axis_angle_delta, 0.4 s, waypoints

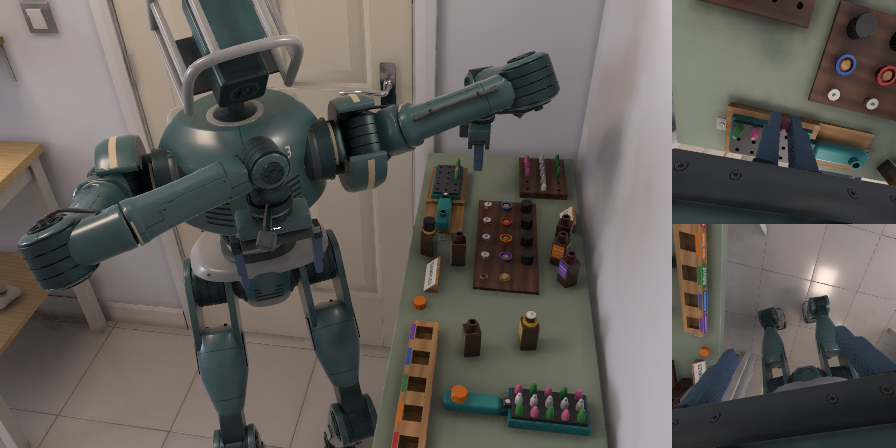R 288 19 242, 0 0 -100, 0 -100 0, 110. L -117 538 88, -1 2 -100, 90 -43 -2, 10. Base. Camera 1098 -28 952, -78 14 -61, 23 97 -7

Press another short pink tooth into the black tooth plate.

right position: 0.0 0.0 0.0
left position: -0.6 -4.9 -0.4; rotation: -0.83 0.23 -0.51 0.8; gripper: 0.7
base: 0.0 0.1 0.0
